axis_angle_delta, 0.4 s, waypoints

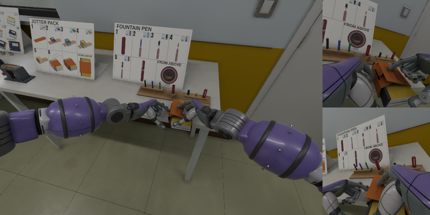R 534 48 70, -1 77 -64, 100 1 0, 55, tips 15 -1 124, 15 95 126, 6 44 74, -10 40 66. L 534 99 37, 2 -77 -64, -100 -2 0, 55, tips 15 1 125, 15 -95 125, 6 -44 75, -10 -40 67. Base. Head 14 46. Camera 139 19 512, 68 17 -72, 24 -97 0

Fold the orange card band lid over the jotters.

right position: 0.0 0.2 -1.0; rotation: -0.18 0.98 -0.06 0.2; thumb: 0.0 0.0 0.0; index: 0.0 0.0 0.0; middle: 0.0 0.0 0.0; ring: 0.0 0.0 0.0
left position: 0.0 0.0 0.0; rotation: 0.06 0.00 -1.00 0.4; gripper: 5.5; thumb: 0.0 0.0 0.0; index: 0.0 0.1 0.0; middle: 0.0 0.0 0.0; ring: 0.0 0.0 0.0
base: 0.0 0.0 0.0
